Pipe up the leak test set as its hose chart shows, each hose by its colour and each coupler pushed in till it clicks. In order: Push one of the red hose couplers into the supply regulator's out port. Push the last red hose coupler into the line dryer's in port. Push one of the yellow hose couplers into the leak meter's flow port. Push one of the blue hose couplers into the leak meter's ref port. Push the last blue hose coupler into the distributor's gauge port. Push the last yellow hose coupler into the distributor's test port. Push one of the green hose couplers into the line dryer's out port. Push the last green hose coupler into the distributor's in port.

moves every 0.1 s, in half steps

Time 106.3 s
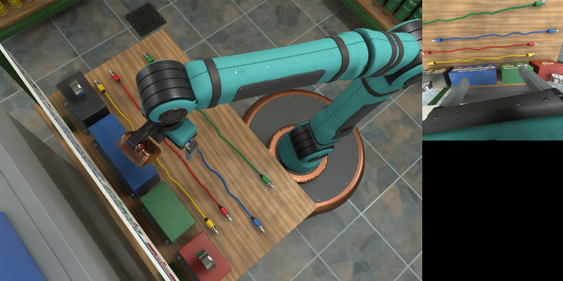C570 R491684314500600500575500434110

R502498500
R504500499498498500500
R508506497498494502494
R513514492495488505500
R520524485491480507489
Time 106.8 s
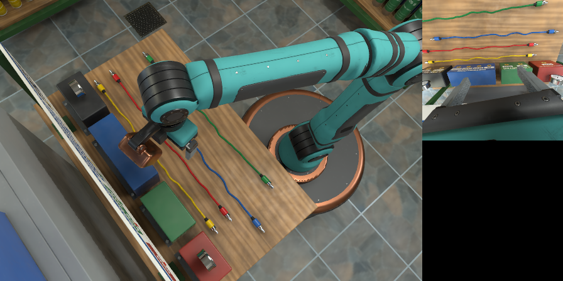C570 R491685313499600499577500436104

R527534478487472510500
R535544473482464513493
R538550468480458513500
R540552466478456513493
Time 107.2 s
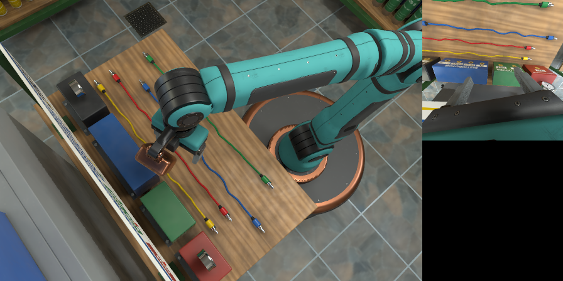C570 R496692309495599490587500451091

R540554466475456511500
R540554466475456509494
R540556468475456508500
R540556468475456506493
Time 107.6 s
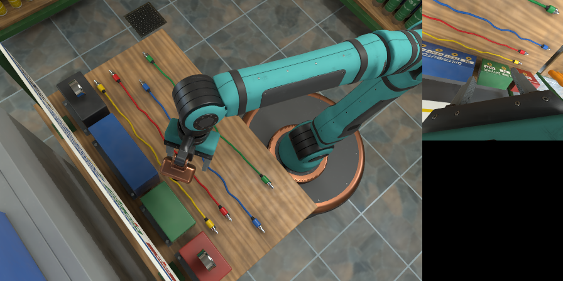C570 R501700304493597478595500470078

R540556468475456506500
R540556468474456504494
R540554468474456502500
R540554470474454500493
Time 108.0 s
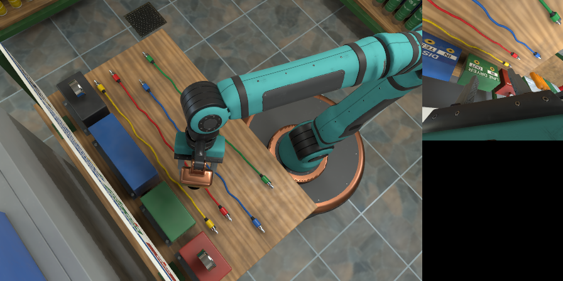C570 R508710299499593462600500497065

R540554470473454498500
R538556470473454498494
R538556470473456496500
R538556470475456493493
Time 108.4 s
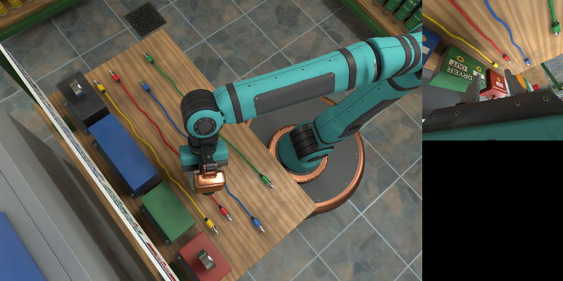C570 R514719294511586451597500522052

R538556470475456491500
R538556470476456489496
R540556468476456489500
R542554466478458489500
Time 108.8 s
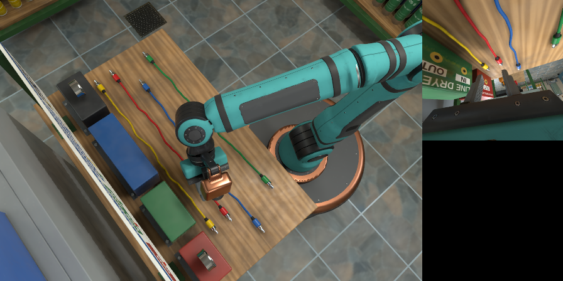C570 R519728289528578445589500545041

R542552466480464489500
R542546468484470490500
R537536473489476491500
R529524478493484493500
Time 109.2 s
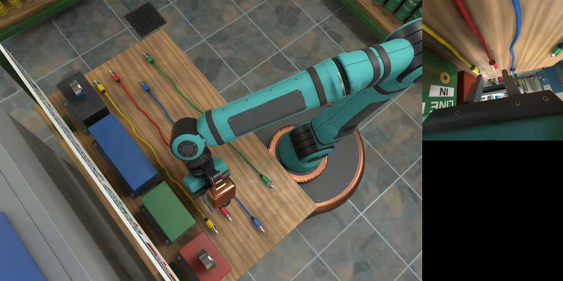C570 R526736284542571444580500560041

R518514485495490497500
hold
hold
hold
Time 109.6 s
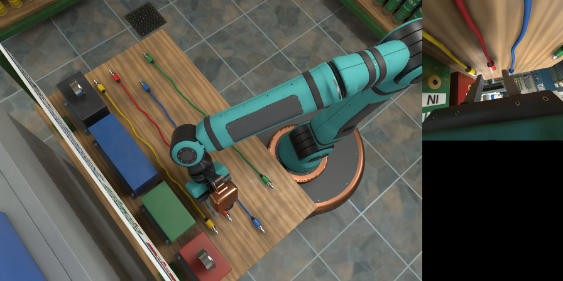C570 R528738282546570444577500564041

hold
hold
hold
R504496501
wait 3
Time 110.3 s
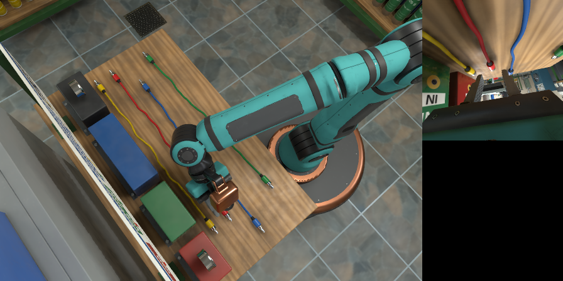C570 R528738282546569444577500564041

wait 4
R504504497
R506510497
R507522495
R507530493
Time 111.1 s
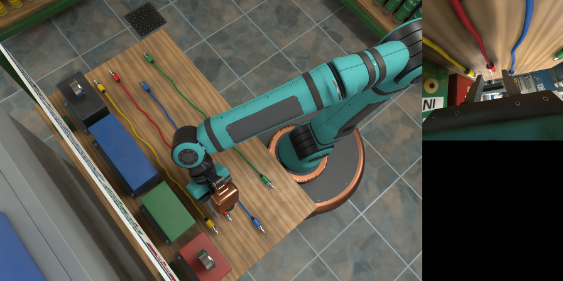C570 R528740281546569445577500564041

R507532493
R505526493
R506514497500498500500
hold
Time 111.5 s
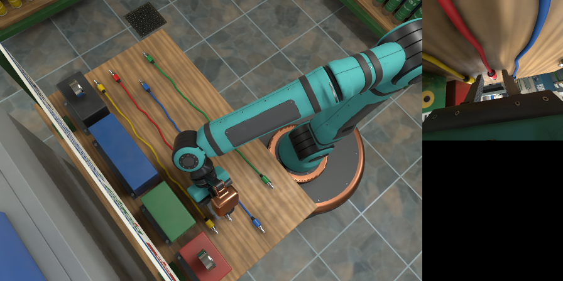C570 R529744280546569445577500564041

hold
R502498500500500500483
R502498500
hold
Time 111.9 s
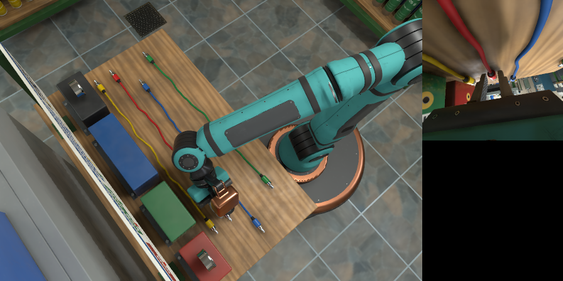C570 R529745280546569445577500564024

hold
R502498502500500500476
hold
hold
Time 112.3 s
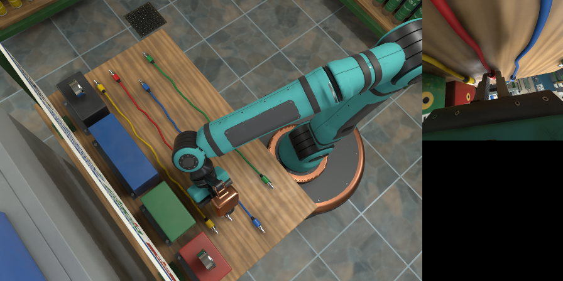C570 R529745280546569445577500564015

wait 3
R502494500500504500500
R504488497500510500500
R505478493500520500500
R507470489500528500500
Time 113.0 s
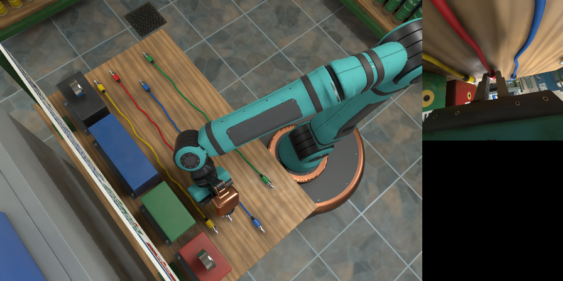C570 R529743280544569443579500561015

R506468485500538500500
R506470483500546500500
R506476483500550502500
R506482483498552502500
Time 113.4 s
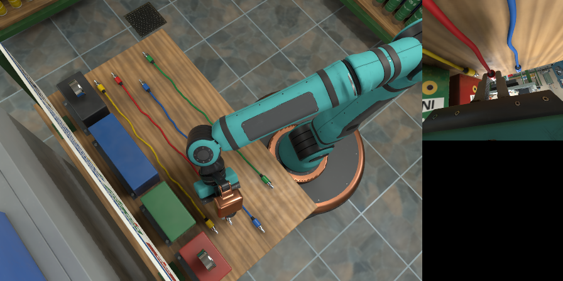C570 R530740277533569436589499545015

R505488481498552502500
R505490481498552500500
R505492481500554500500
R506492483500554500500
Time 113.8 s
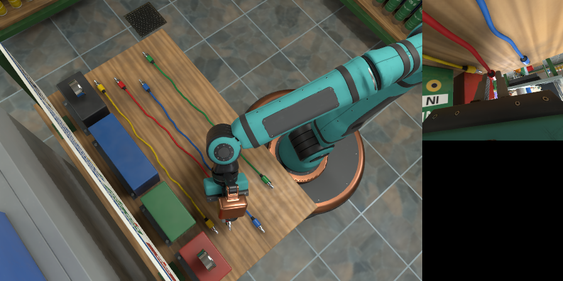C570 R531738274511569429599499515015

R506494483500554502500
R506494483500554502500
R506494483500552502500
R506492483498552502500
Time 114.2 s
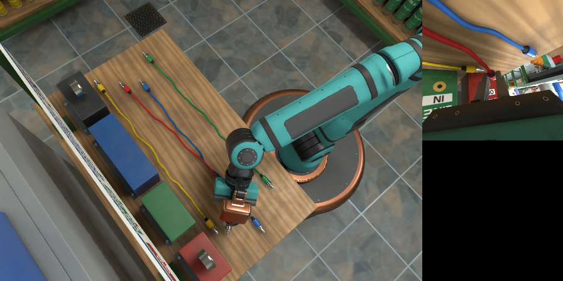C570 R531737271490570429599499486015

R504492483498552502500
R504494483500554500500
R504494483500554500500
R504494483500552502500
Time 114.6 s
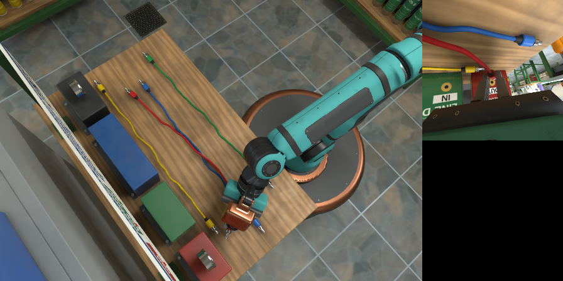C570 R532737268471570435591499458015

R501494480498548502500
R501494478498544502500
R496496474498542500500
R494496473498540500500
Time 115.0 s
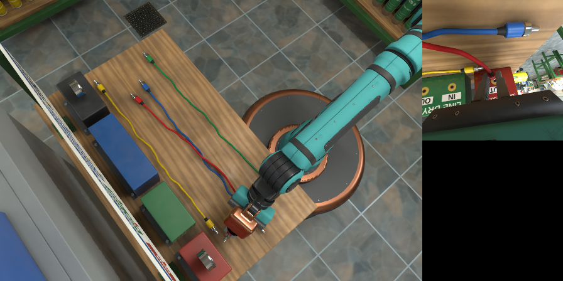C570 R532737265455570445578500437015

R492498473498536500500
R493498479498528502500
R494498485498520502500
hold
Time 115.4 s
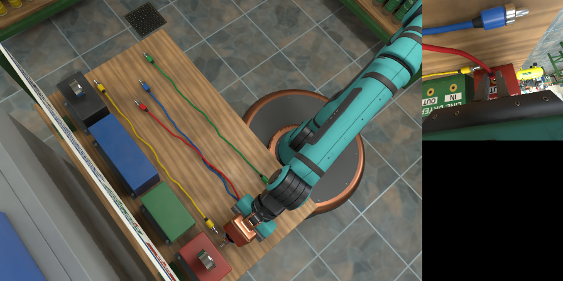C570 R530737261446570453566500425015

hold
hold
hold
hold
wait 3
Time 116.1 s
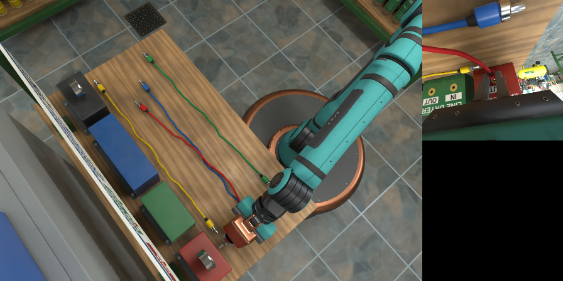C570 R530737261445569454564500423015

R495498497500502500500
R489498493
R486498490
R486498490
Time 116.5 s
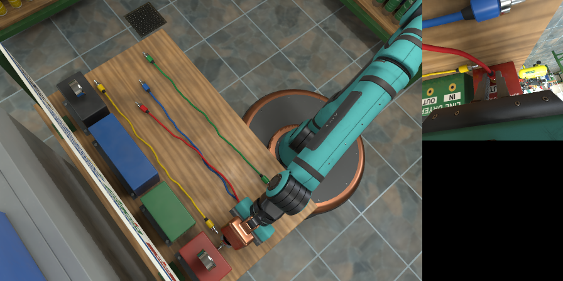C570 R528737259445569454564500423015

R488498489
R486498490
R486498490
R484498486
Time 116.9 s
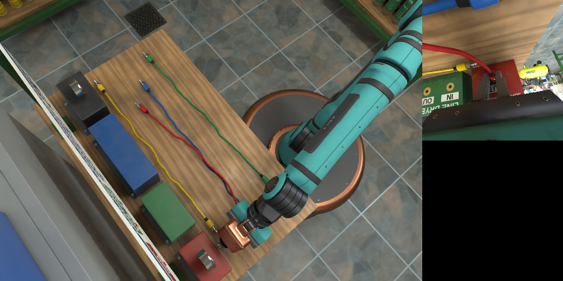C570 R526737258444570454563500423015

R484498486500500500500
R484498486
R486498488
hold
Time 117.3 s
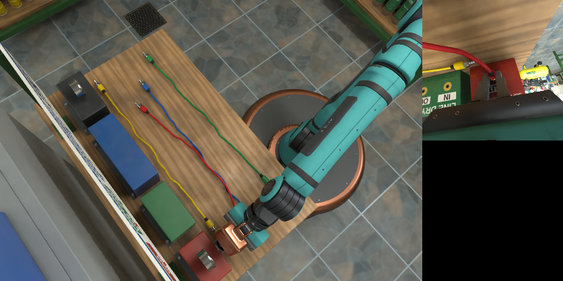C570 R525737257445570455563500423015

R493498493
hold
hold
R498498498
R505498503
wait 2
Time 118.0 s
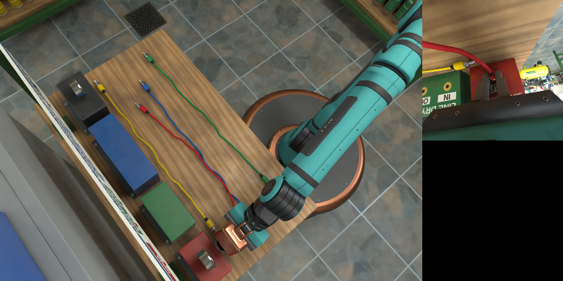C570 R525737257444570455563500423015

R505498503
hold
hold
R502498502500500498523
hold
